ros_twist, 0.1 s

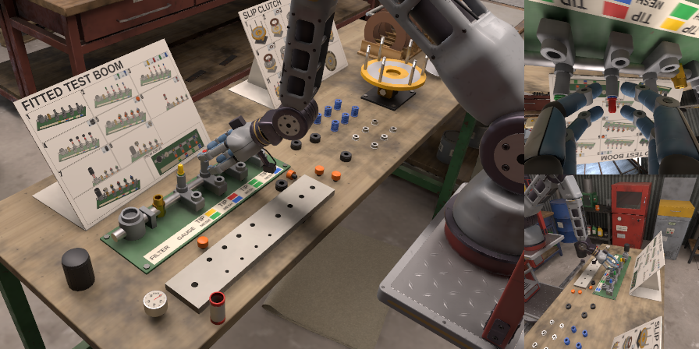R 830 55 898, 74 20 -65, -25 97 1, 24, tips 18 -20 146, 18 20 147, -18 20 146, -18 -20 146. Base. Camera 162 734 1576, 48 -63 -61, -78 -63 3

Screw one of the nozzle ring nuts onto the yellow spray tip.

twist: {linear: {x: -0.006, y: -0.097, z: 0.135}, angular: {x: -0.21, y: 0.28, z: -0.18}}
gripper: {position: 0.024}
thumb: {thumb_x: 0.000, thumb_y: 0.000, thumb_z: 0.000}
index: {index_x: 0.000, index_y: 0.000, index_z: 0.000}
middle: {middle_x: 0.000, middle_y: 0.000, middle_z: 0.000}
ring: {ring_x: 0.000, ring_y: 0.000, ring_z: 0.000}
cmd_vel: {linear: {x: 0.000, y: 0.000}, angular: {z: 0.00}}
